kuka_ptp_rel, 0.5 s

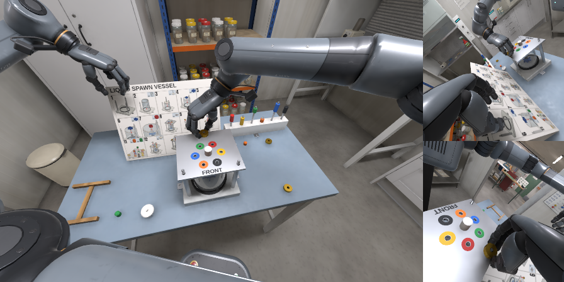R joints 105 40 -85 91 145 -61 -63, 468 106 194, -3 4 -100, -54 84 5, 15, tips 4 29 122, 25 61 125, 6 59 122, -13 42 57. L joints 62 95 -57 69 -44 89 102, 525 422 280, 0 -1 -100, -33 94 0, 40, tips 16 -18 123, 26 -75 125, 6 -75 125, -13 -40 67. Torso joints 587. Base. Head 10 48. Camera 130 15 539, 66 12 -75, 18 -98 0

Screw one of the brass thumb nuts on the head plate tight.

R: PTP_REL {A1 34.77, A2 -1.41, A3 -33.54, A4 22.87, A5 -2.98, A6 46.02, A7 53.85}
R: GRIP(0.0)
R: SET_thumb({thumb_x -3.6, thumb_y 1.5, thumb_z -1.0})
R: SET_index({index_x -0.7, index_y -3.0, index_z -0.5})
R: SET_middle({middle_x 0.0, middle_y -3.2, middle_z 0.0})
L: PTP_REL {A1 -0.39, A2 0.44, A3 0.03, A4 0.13, A5 0.43, A6 -0.06, A7 -0.42}
L: GRIP(40.3)
SET_base({forward 0.2, left 0.0, turn_left -0.06})
